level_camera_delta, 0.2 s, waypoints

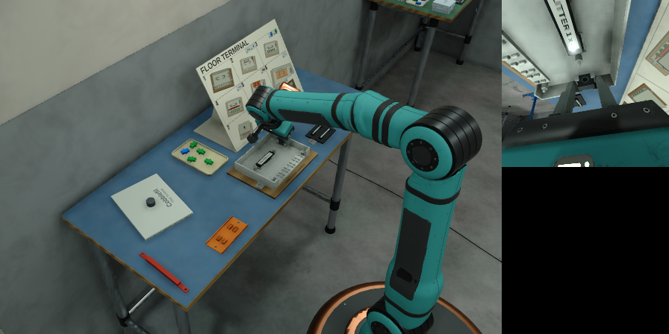R 99 967 1163, 28 89 37, -80 0 60, 39. Camera 1010, 0 69 73, 100 0 0

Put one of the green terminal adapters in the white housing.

R500500500500500500505
